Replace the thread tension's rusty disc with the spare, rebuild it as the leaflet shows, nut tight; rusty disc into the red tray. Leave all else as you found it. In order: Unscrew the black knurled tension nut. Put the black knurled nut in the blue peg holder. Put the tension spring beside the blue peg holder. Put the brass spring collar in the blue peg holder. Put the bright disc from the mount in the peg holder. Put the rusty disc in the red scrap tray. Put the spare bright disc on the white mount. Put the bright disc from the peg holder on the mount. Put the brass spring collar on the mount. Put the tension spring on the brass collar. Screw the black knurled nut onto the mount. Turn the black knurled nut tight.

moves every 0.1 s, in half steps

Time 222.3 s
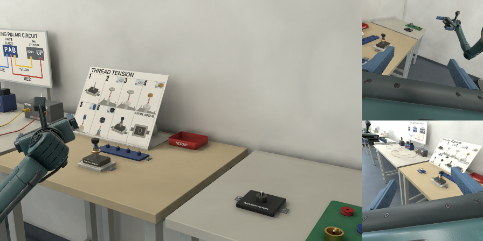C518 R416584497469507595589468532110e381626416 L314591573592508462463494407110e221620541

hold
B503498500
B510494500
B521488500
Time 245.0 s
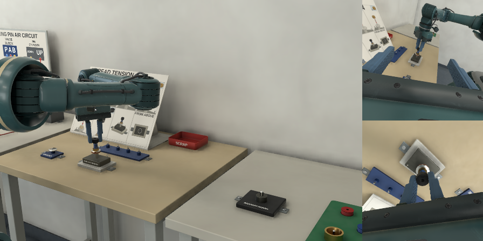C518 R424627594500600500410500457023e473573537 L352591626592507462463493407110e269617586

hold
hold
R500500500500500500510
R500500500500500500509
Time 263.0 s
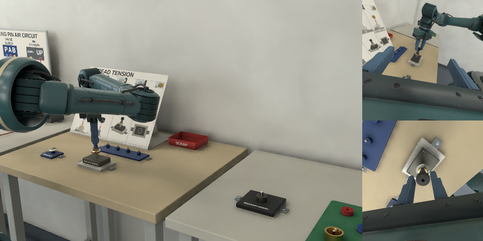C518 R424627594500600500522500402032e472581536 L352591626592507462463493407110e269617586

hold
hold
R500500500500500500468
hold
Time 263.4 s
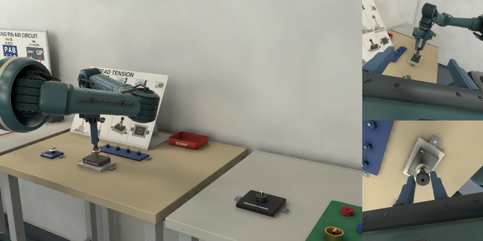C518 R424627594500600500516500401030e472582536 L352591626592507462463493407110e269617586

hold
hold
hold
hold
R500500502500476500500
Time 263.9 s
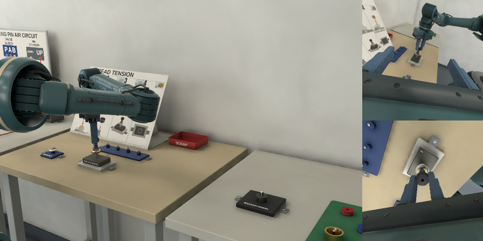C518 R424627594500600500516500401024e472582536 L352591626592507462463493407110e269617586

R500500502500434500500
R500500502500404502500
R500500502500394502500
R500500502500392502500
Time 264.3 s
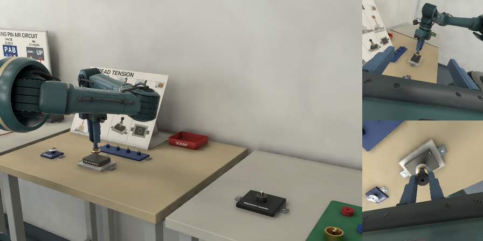C518 R424627594500600500569500427024e472580536 L352591625592507462463493407110e269617586

R498500502500392502500
R498500504500392502500
R498500504500392504500e502484502
R498500504500392504500
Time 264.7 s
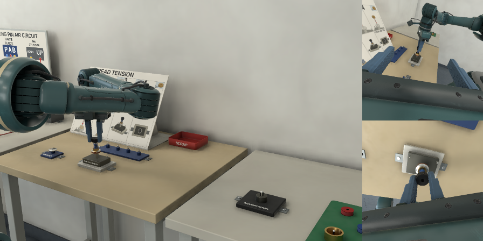C518 R424627594501600500600499497024e472578536 L353591625592507462463493407110e269617586

R498500504500392504500
R496500504500390504500
R496500504500392504500
R496500502500392504500
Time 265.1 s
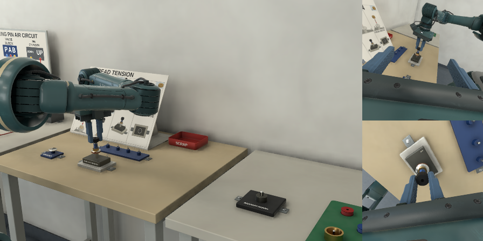C518 R425627594501600500573500568023e473577536 L353591625592507462463493407110e269617586

R496500502498392504500
R496498502500414502500
R496494502500456502500
R496492502
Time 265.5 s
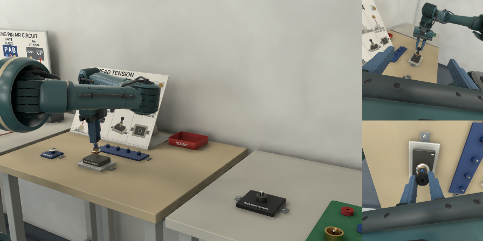C518 R425626594500600500525500597023e473576537 L353591626592507462463493407110e269617586

hold
hold
R496490500
R500480502502502500500
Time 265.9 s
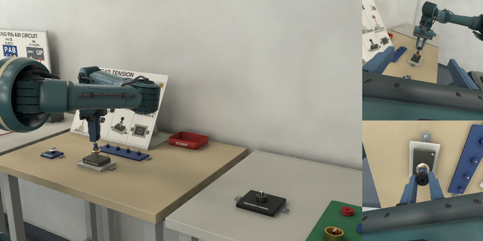C518 R424625594500600500524500597023e473575537 L353591626592507462463493407110e269617586

R517472513502510500500
R540472523500520500500
R565480533498530500500
R580488542500536500500
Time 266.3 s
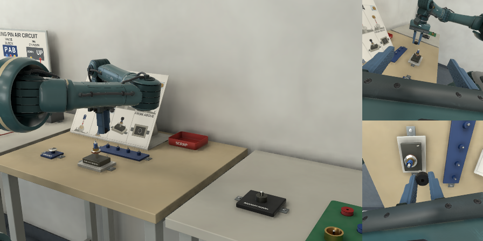C518 R432620599500600500536500593023e473573536 L352591626592507462463493407110e269617586

R588498545500540500500
R588504547500540498500
R582520543502538498500
R576536540502538498500
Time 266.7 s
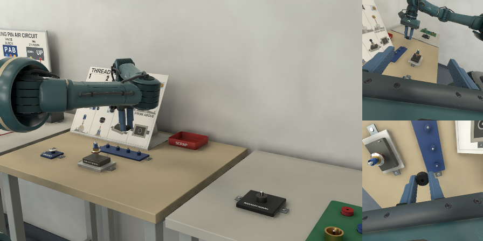C518 R452622609499600500564500577023e473573537 L352591626592507462463493407110e269617586

R559560529502536498500
R538574521500534498500
R519564510500526498500
R506544503502516498500
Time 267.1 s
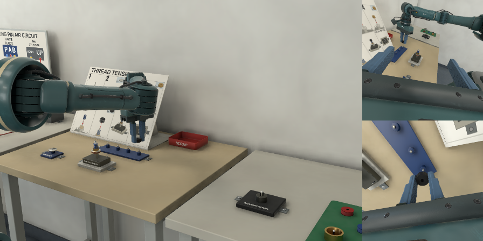C518 R459634613500600499579501562023e471578539 L352591626592507462463493407110e269617586

R500522500502508500500
hold
hold
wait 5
R500514498
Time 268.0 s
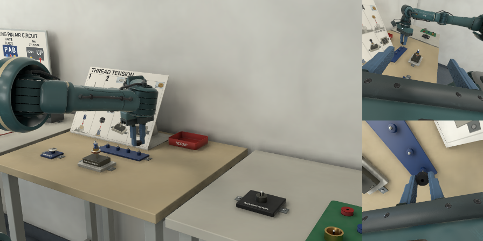C518 R459637613500600500581500559023e471579539 L352591626592507462463493407110e269617586

R500530498
R500534500
R500526502
R500514500
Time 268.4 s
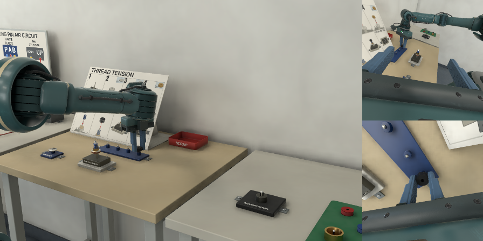C518 R459643613500600500581500559023e470581539 L352591626592507462463493407110e269617586

hold
hold
R500500500500500500513
hold
hold
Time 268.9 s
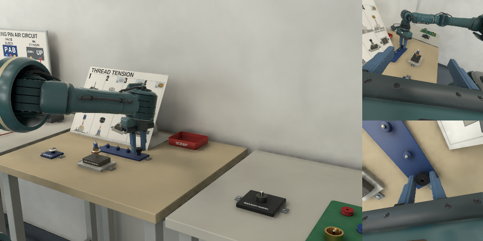C518 R459643613500600500581500559028e470581539 L352591626592507462463493407110e269617586

hold
R500498500
R500482500
R500464500502502500500
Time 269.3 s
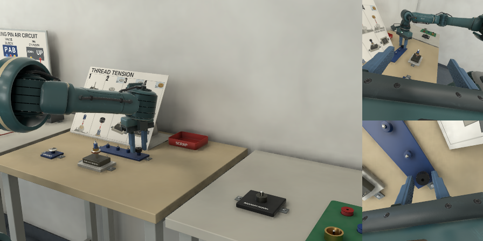C518 R459642613500600500581500559036e470581539 L352591626592507462463493407110e269617586

R496446500510510503500
R490436501521520506500
R480434496527526506500
R467438489527528508500
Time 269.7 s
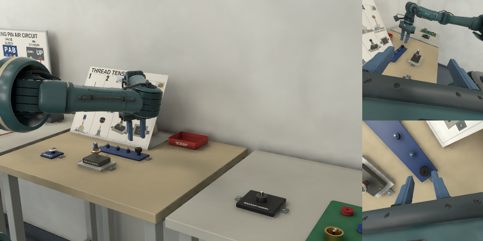C518 R457629613498599513587496549036e475577532 L352591626592507462463493407110e269617586

R454452482527526508500
R446466476527526508500
R440480473527528508500e518498450
R437490469527528508500e514500455
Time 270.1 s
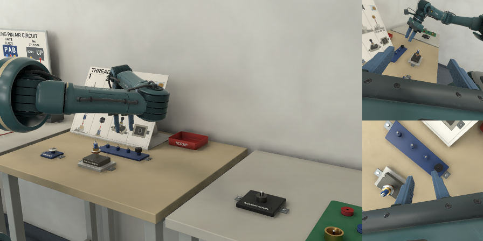C518 R446621608496594533595493529036e479576521 L352591626592507462463493407110e269617586

R437498469527528508500
R439500469527526508500
R439498469527526508500
R439502469527526508500
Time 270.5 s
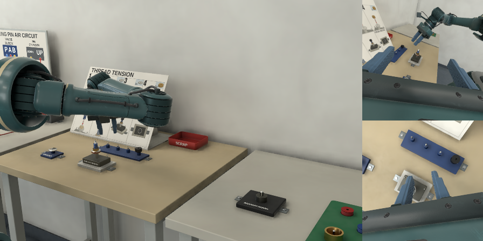C518 R433621601499586552599495509036e481579514 L352591626592507462463493407110e269617586

R448512474527526506500
R458522479523522506500
R475532488512512505500
R492542495
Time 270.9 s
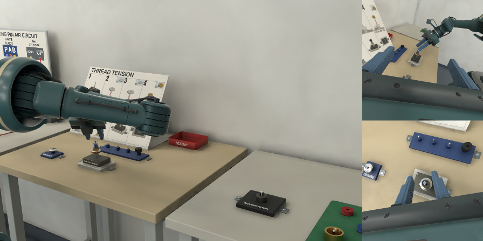C518 R424625596504577564600500494036e480585513 L352591626592507462463493407110e269617586

R500538500
R502526500500500500500
R500512498
hold
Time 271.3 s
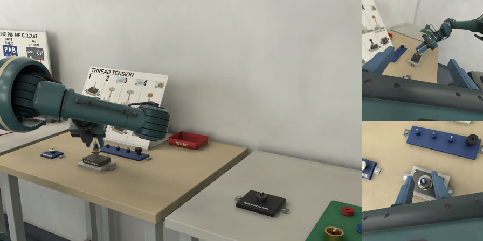C518 R424630596504577564600500494036e479587512 L352591626592507462463493407110e269617586

R500500500
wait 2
R502498500
R502496498500500500464
hold
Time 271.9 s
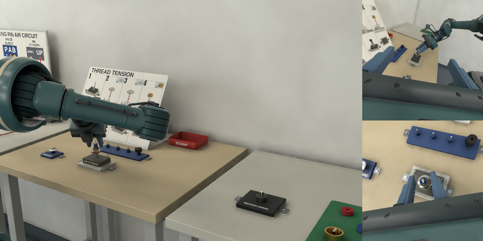C518 R424630596504577564600500494030e479587512 L352591626592507462463493407110e269617586

hold
R502500500
hold
hold
R500498500
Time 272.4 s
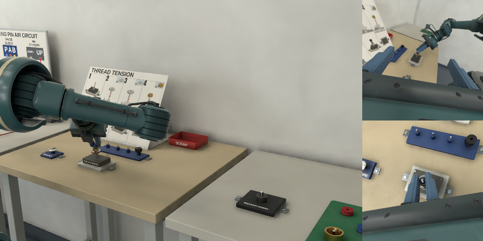C518 R424630596504577564600500494013e480587512 L352591626592507462463493407110e269617586

R500488500
R500476500
R500462500
R502454504e505476508
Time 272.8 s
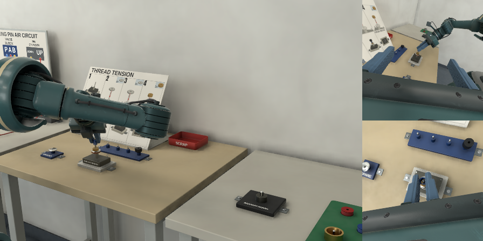C518 R424625596504577564600500494013e480585512 L352591626592507462463493407110e269617586

R513456515
R527466530
R546480548
R559490561
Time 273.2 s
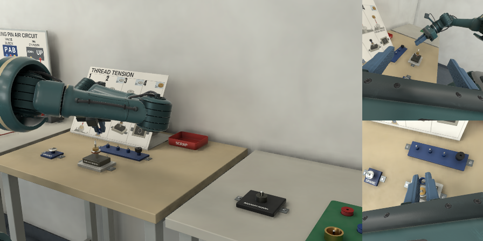C518 R428618600504577564600500494013e481581513 L352591626592507462463493407110e269617586

R566500569
R566510571
R561530563
R555552554e493512517
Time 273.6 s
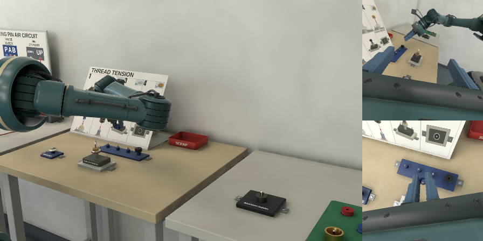C518 R443620616504577564600500494013e480581517 L352591626592507462463493407110e269617586

R537572537e493518513
R522576520
R509562507
R502540500
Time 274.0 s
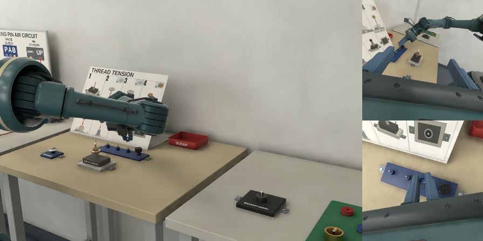C518 R449633622504577564600500494013e478586518 L352591626592507462463493407110e269617586

R498520498
hold
R500500500
hold
R500500502
